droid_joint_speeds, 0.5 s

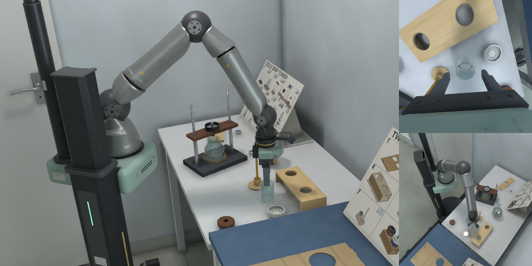R joints 61 46 -15 106 21 30 -16, 186 -479 98, 0 0 -100, -96 -27 0, 76. Torso joints 550. Base. Camera -1237 -926 954, 82 40 -41, 40 -91 -9

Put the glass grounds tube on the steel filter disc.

[0.04, 0.13, 0.05, -0.03, 0.04, -0.11, -0.03, 0.31, 0.000, 0.000, 0.000, 0.000]
